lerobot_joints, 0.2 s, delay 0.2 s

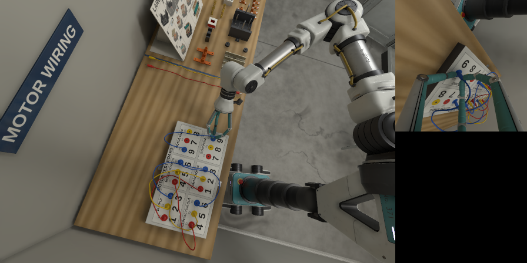R joints 78 84 -97 124 111 -51 -61, 407 -252 68, 4 61 -79, 3 79 61, 14, tips 0 -20 200, 7 8 197, -8 8 197. Torso joints 427. Base. Camera 565 -60 847, -10 -25 -96, -99 -7 12
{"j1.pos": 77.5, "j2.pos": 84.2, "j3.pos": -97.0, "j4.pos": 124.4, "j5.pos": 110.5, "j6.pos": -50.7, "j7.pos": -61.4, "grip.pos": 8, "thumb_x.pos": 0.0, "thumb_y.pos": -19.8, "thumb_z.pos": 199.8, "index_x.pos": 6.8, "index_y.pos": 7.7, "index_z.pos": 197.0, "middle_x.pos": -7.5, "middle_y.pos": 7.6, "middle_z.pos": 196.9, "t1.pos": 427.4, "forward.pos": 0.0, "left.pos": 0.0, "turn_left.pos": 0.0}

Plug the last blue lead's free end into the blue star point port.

{"j1.pos": 76.3, "j2.pos": 83.7, "j3.pos": -97.7, "j4.pos": 123.9, "j5.pos": 108.9, "j6.pos": -49.9, "j7.pos": -60.4, "grip.pos": 4, "thumb_x.pos": 0.0, "thumb_y.pos": -19.9, "thumb_z.pos": 199.8, "index_x.pos": -4.8, "index_y.pos": 1.3, "index_z.pos": 193.0, "middle_x.pos": 4.1, "middle_y.pos": 1.5, "middle_z.pos": 192.8, "t1.pos": 426.7, "forward.pos": -0.2, "left.pos": 0.0, "turn_left.pos": 0.0}
